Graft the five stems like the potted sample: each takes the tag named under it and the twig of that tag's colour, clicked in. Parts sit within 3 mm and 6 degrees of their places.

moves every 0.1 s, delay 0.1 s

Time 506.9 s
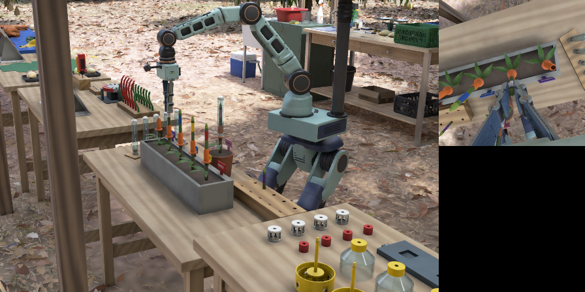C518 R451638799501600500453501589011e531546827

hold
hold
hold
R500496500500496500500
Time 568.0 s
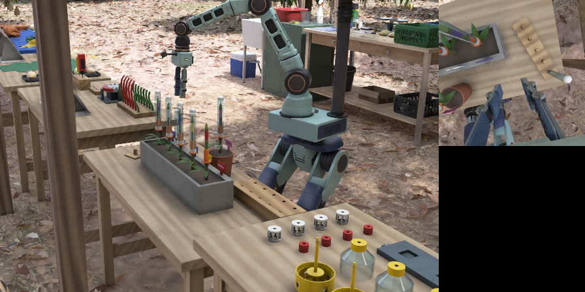C518 R458636863494600495453501588044e544537847

R492520551
R491521550
R491522550
R492523549
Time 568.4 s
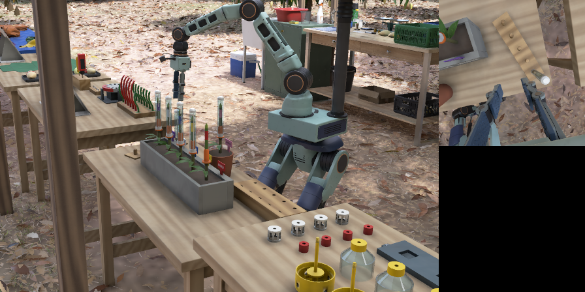C518 R454645884494600495453501588044e536544856

R492524546
R493524538
R495523529
R497516518
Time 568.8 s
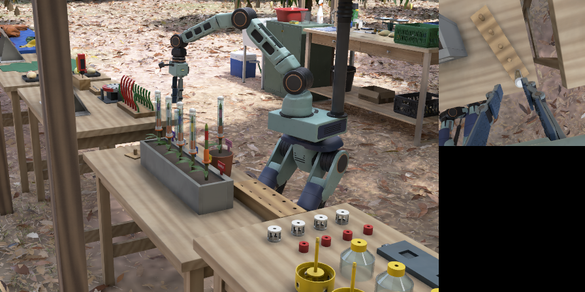C518 R451656903494600495453501588044e529554867

R499507507
hold
hold
hold
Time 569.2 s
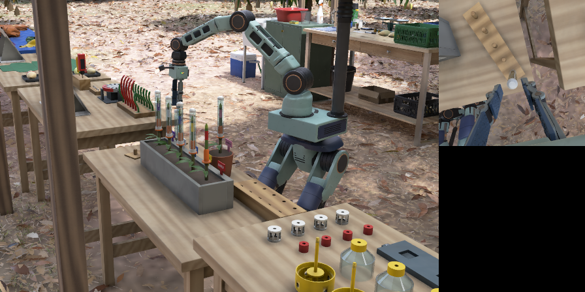C518 R451659906494600496453501588044e527557870

R500513500
R500525500
R500527500
R500520499
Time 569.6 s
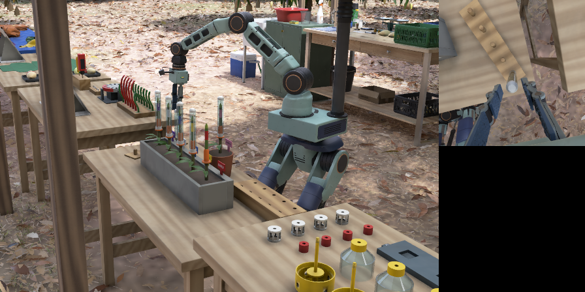C518 R451666906494600496453501588044e526559870

R500510499
hold
hold
hold
R500500501500500500478
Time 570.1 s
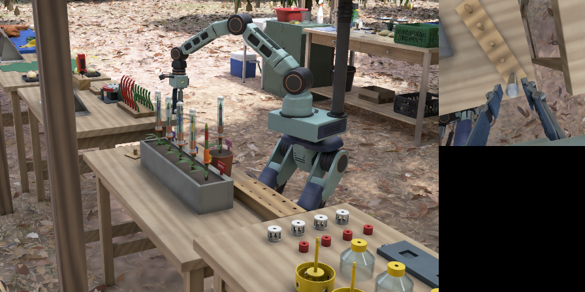C518 R451670906494600496453501588044e525561871

hold
hold
hold
R500499500
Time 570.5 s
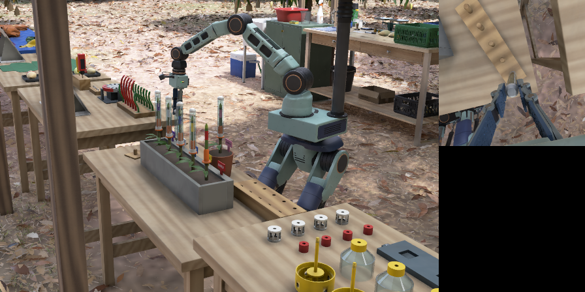C518 R451670906494600496453501588025e525561871

R500492500
R500484500
R500478500
R500475498
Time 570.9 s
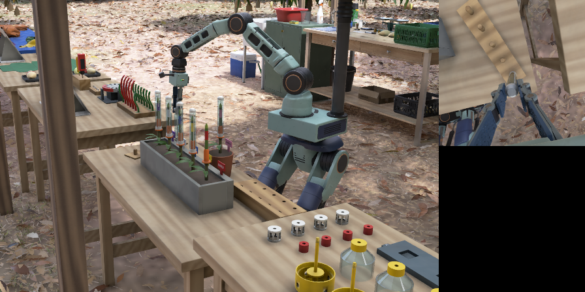C518 R451666906493600496453501588025e526560871

R502466489
R504461481
R504474485
hold
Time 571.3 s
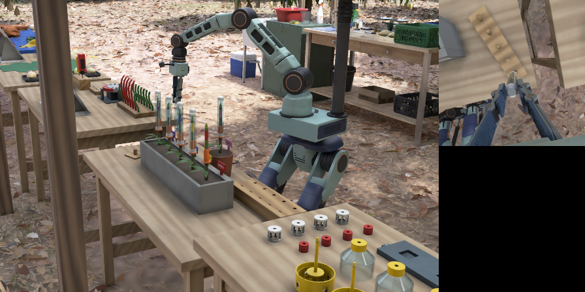C518 R452652902493600496453500588025e530553866

hold
hold
R503491483
R507483466
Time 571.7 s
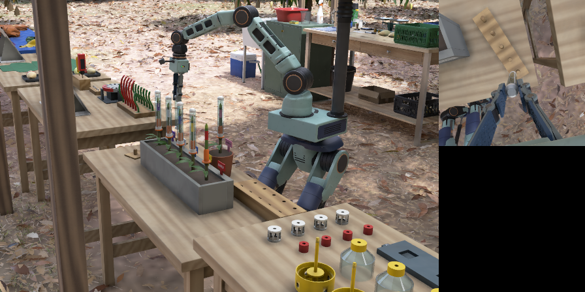C518 R452650900494600496453501588025e531552865

R510477455
R511476454
R510476453
R510476453
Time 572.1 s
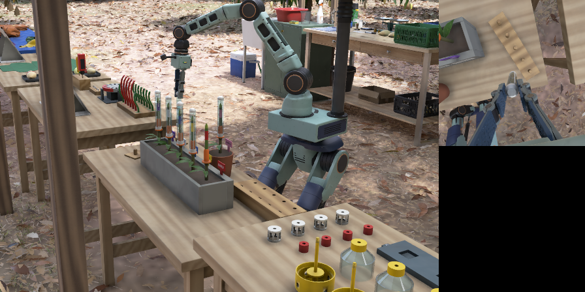C518 R456642883493600496453500588025e538543856

R511476454
R511475453
R510476454
R510477454
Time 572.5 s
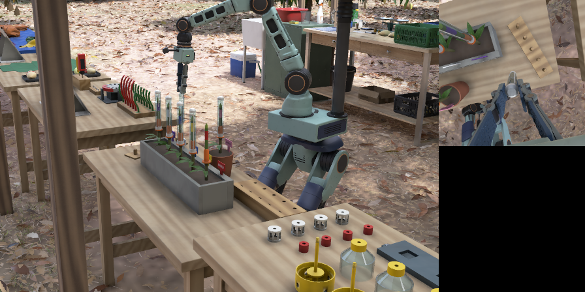C518 R460631863493600496453500588025e547536846

R510477453
R511476452
R510477453
R510477453
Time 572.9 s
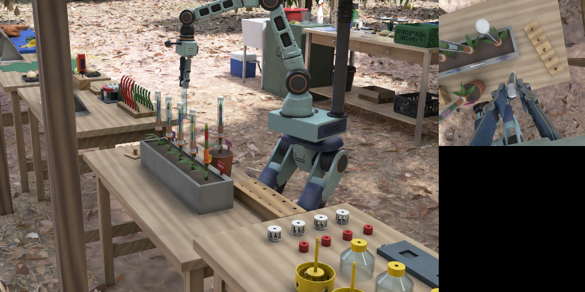C518 R465621842493600496453500588025e555532840

R510476452
R511477453
R511477452
R510478452
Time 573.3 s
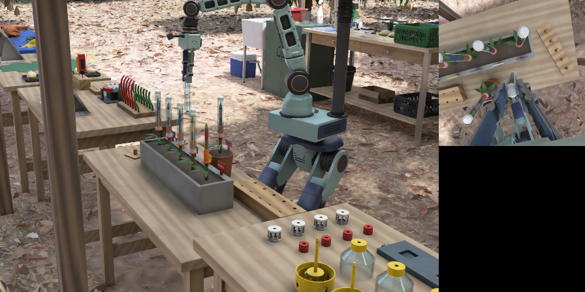C518 R469610822493600496453500588025e561530835

R510478452
R510478452
R511479452
R511480451
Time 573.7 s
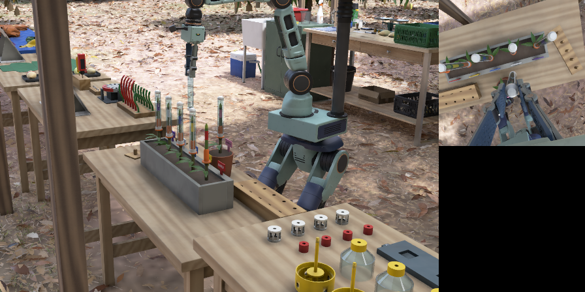C518 R474601801494600496453500588025e562530831

R510480452
R510481451
R511482451e486506487
R511482450e484507485
